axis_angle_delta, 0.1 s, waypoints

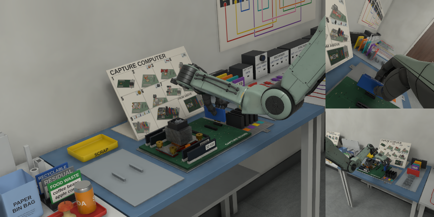R 696 -77 883, 13 -24 -96, 2 -97 25, 12, tips 19 40 149, 30 70 150, 8 71 150, -13 51 67. Base. Camera -389 1007 1493, 74 -56 -36, -63 -76 -11

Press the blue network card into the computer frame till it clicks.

position: 0.1 -0.2 -0.2; rotation: 0.57 -0.01 -0.82 1.8; gripper: 0.0; thumb: 0.2 1.6 -0.5; index: -0.1 -0.7 -0.2; middle: 0.0 -0.5 -0.2; ring: 0.0 -0.1 0.1
base: 0.0 0.0 0.0
